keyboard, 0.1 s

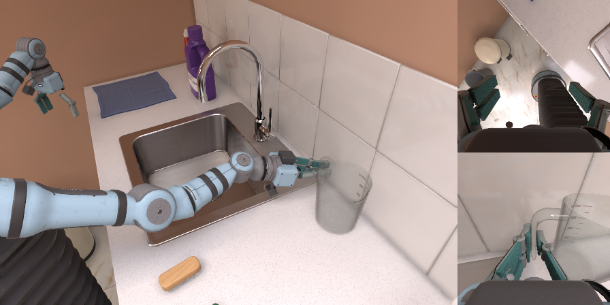R 208 566 608, 94 28 18, 20 -3 -98, 8. L -623 529 931, 0 100 0, 93 0 -36, 120. Camera 1560, -5 62 78, 100 7 0

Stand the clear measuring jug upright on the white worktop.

R> f1 w1 z23
